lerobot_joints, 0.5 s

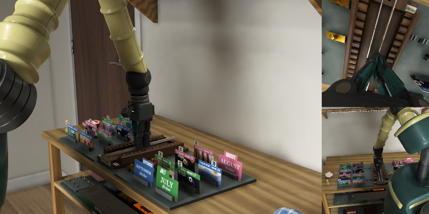R joints 137 -10 5 111 8 -24 24, 693 -120 54, 3 -1 -100, 36 93 0, 3. Torso joints 603. Camera -486 -1029 541, 80 56 -24, 57 -82 -2
{"j1.pos": 137.2, "j2.pos": -9.9, "j3.pos": 4.5, "j4.pos": 111.0, "j5.pos": 8.3, "j6.pos": -23.9, "j7.pos": 23.7, "grip.pos": 2, "t1.pos": 603.4}

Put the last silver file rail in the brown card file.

{"j1.pos": 136.2, "j2.pos": -9.5, "j3.pos": 4.6, "j4.pos": 110.2, "j5.pos": 8.3, "j6.pos": -24.8, "j7.pos": 23.6, "grip.pos": 0, "t1.pos": 603.4}
